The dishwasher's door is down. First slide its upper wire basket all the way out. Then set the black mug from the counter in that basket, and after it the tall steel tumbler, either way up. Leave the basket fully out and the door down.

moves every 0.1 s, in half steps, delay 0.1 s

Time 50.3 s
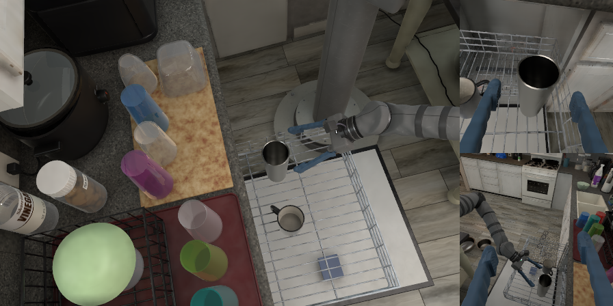C567 R499623405539538416417476450124e432621529 L513753353418557494492500600108e633671333

L538450504
L521472502
L508488501
hold
hold
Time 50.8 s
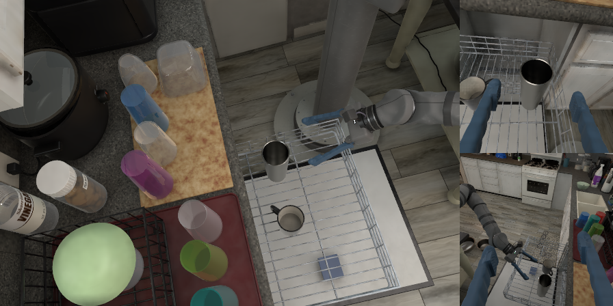C567 R499623405539538416417476450124e432621529 L521742353418557494493500600108e643663336

hold
hold
hold
hold
hold
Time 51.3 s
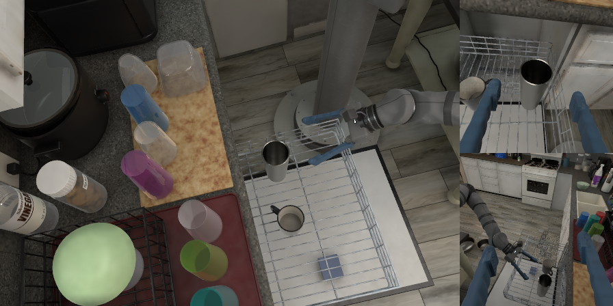C567 R499623405539538416417476450124e432621529 L521742353418557494493500600108e643663336

hold
hold
hold
hold
hold
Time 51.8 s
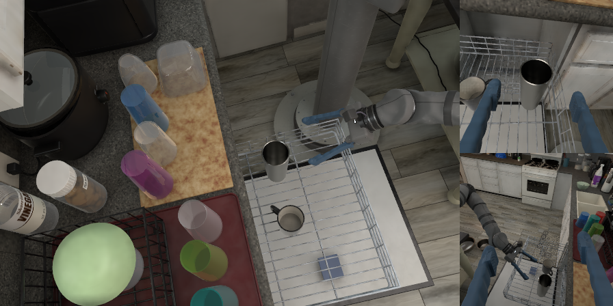C567 R499623405539538416417476450124e432621529 L521742353418557494493500600108e643663336

done
